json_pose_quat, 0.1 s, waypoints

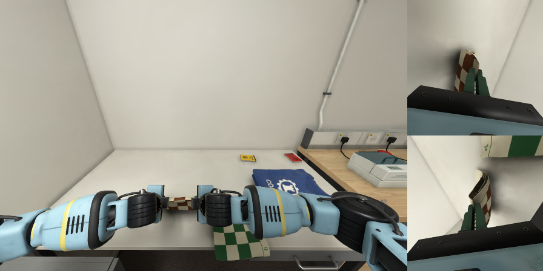R 530 24 979, 68 31 -67, -70 -1 -72, 4. L 533 171 977, 72 6 -70, 70 0 72, 4. Base. Head 0 25. Camera 146 0 1442, 91 0 -42, 0 -100 0
{"right": {"position": [0.530, 0.024, 0.979], "rotation": [0.372, -0.691, 0.596, -0.171], "gripper": 0.004}, "left": {"position": [0.533, 0.171, 0.977], "rotation": [0.255, 0.644, 0.658, 0.296], "gripper": 0.004}, "base": [0.000, 0.000, 0.000], "head": [0.001, 0.437]}

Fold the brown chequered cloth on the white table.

{"right": {"position": [0.499, 0.024, 0.960], "rotation": [0.391, -0.686, 0.583, -0.193], "gripper": 0.000}, "left": {"position": [0.503, 0.170, 0.957], "rotation": [0.276, 0.634, 0.649, 0.316]}, "base": [0.001, 0.000, 0.000], "head": [0.000, 0.440]}
